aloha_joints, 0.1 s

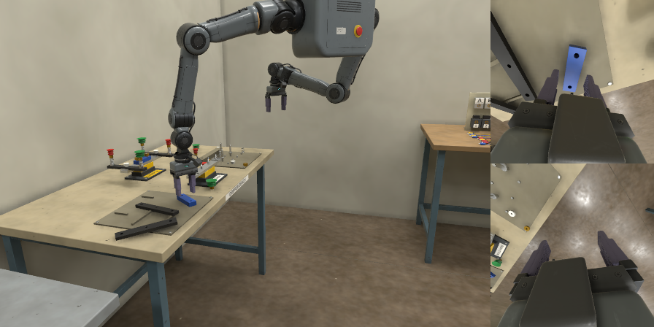R joints 12 -5 -21 100 -1 -113 23, 456 -77 271, 0 0 -100, 0 -100 0, 94. L joints 39 79 -118 78 -12 3 98, 145 619 48, 0 0 -100, 5 -100 0, 51. Torso joints 705. Base. Camera -1113 1159 544, 80 -53 -28, -55 -83 -3
[0.672, 1.375, -2.051, 1.361, -0.203, 0.050, 1.707, 0.54, 0.202, -0.088, -0.368, 1.750, -0.020, -1.971, 0.397, 1.00, 0.705, 0.000, 0.000, 0.000]

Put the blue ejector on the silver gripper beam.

[0.679, 1.354, -2.077, 1.341, -0.186, 0.055, 1.721, 0.54, 0.202, -0.087, -0.368, 1.749, -0.021, -1.969, 0.396, 1.00, 0.706, 0.000, 0.000, 0.000]
